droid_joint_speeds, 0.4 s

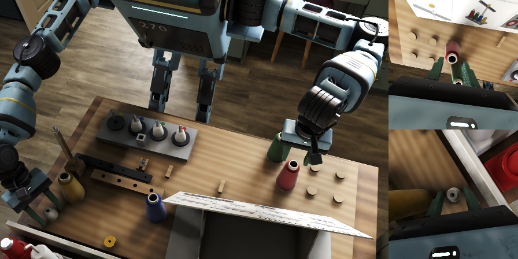R joints 106 11 -81 27 105 -66 -61, 730 -131 28, 17 47 -86, 94 -35 0, 48. L joints 132 81 -97 107 94 -94 27, 438 467 154, 1 -1 -100, 3 -100 1, 45. Torso joints 387. Base. Camera 985 360 966, -56 -17 -81, -30 95 0

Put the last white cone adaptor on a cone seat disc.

[0.00, 0.00, 0.00, 0.00, 0.00, 0.00, 0.00, 0.80, 0.00, 0.00, 0.00, 0.00, 0.00, 0.00, 0.00, 0.59, 0.000, 0.000, 0.000, 0.000]
